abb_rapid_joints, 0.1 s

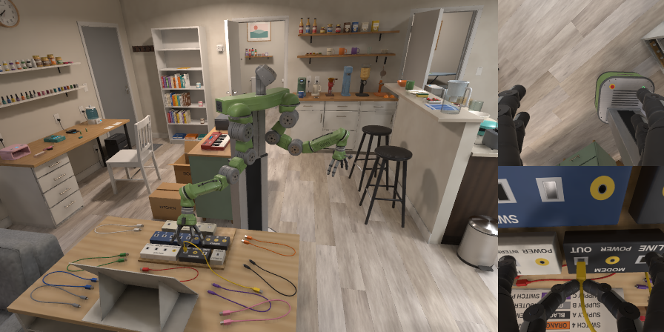R joints 75 -11 67 47 41 -95 -89, 271 -696 862, 31 -33 -89, 73 68 0, 126, tips 18 -84 143, 18 82 143, -18 9 145, -18 -9 145. L joints 34 -39 93 64 73 -162 129, 362 386 942, 0 0 -100, 0 -100 0, 126, tips 18 74 147, 18 -74 147, -18 -74 147, -18 74 147. Torso joints 698. Base. Camera 1320 -1074 1775, -72 54 -43, 61 79 -4
T_ROB_R: MoveAbsJ [74.9,-11.2,66.9,47.0,41.0,-94.5,-89.3], vmax, fine, tool0;
T_ROB_R: g_MoveTo 126.1;
T_ROB_R: Set_thumb [18.4,-83.9,142.7];
T_ROB_R: Set_index [18.4,82.4,142.9];
T_ROB_R: Set_middle [-18.4,8.8,145.0];
T_ROB_R: Set_ring [-18.4,-8.8,145.0];
T_ROB_L: MoveAbsJ [33.7,-39.0,93.0,63.6,72.6,-162.2,128.9], vmax, fine, tool0;
T_ROB_L: g_MoveTo 126.1;
T_ROB_L: Set_thumb [18.4,74.0,146.6];
T_ROB_L: Set_index [18.4,-74.1,146.5];
T_ROB_L: Set_middle [-18.4,-74.1,146.5];
T_ROB_L: Set_ring [-18.4,74.1,146.5];
Set_torso [698.3];
Set_base [0.0,0.0,0.0];

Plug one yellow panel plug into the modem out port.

T_ROB_R: MoveAbsJ [74.8,-10.8,65.6,46.4,40.3,-93.6,-89.8], vmax, fine, tool0;
T_ROB_R: Set_index [18.4,82.8,142.7];
T_ROB_R: Set_middle [-18.4,-8.8,135.7];
T_ROB_R: Set_ring [-18.4,8.3,136.5];
T_ROB_L: MoveAbsJ [33.5,-39.2,93.3,63.6,72.6,-162.3,129.1], vmax, fine, tool0;
Set_base [0.0,0.1,0.0];
